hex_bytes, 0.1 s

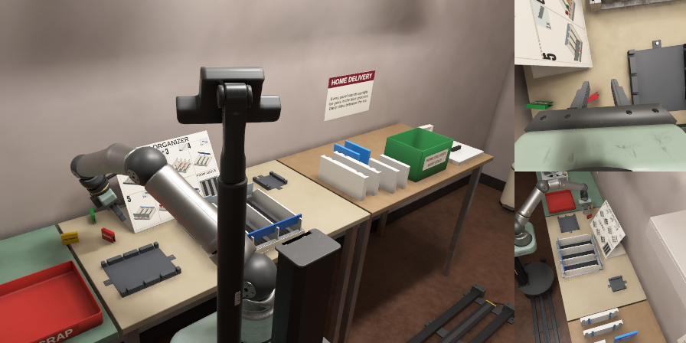R -433 800 1231, 34 91 24, 58 0 -81, 40. Base. Camera 917, 2 45 89, 100 -5 0

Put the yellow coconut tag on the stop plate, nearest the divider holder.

7527947C57E875A83CA38800800800
